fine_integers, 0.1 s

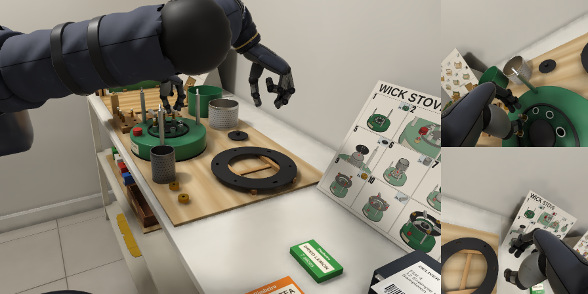R 610 -241 226, -1 0 -100, 86 -51 -1, 29, tips 15 24 125, 24 69 125, 6 69 126, -10 40 66, -21 39 60. L 526 104 118, 6 3 -100, -95 -30 -6, 18, tips 15 -30 125, 24 -62 125, 6 -63 125, -10 -40 60, -22 -40 55. Base. Camera 103 -832 479, 49 76 -43, 85 -53 2
61004,-24064,22599,-27225,-15545,37,2924,1488,2434,12457,2416,6858,12523,648,6858,12561,-983,4010,6571,-2149,3884,5977,52621,10392,11844,-24862,18279,-446,1751,1533,-3040,12466,2381,-6235,12549,645,-6346,12543,-998,-4028,5999,-2176,-4004,5455,0,0,0

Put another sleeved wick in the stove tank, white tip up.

61002,-24065,22608,-27239,-15532,35,2914,1475,2446,12456,2413,6864,12521,648,6780,12558,-989,4009,6554,-2145,3883,5968,53204,13457,12928,-24910,18316,-344,1926,1538,-2952,12387,2354,-6368,12533,648,-6360,12527,-1003,-4069,6508,-2176,-4004,5755,19,5,-1
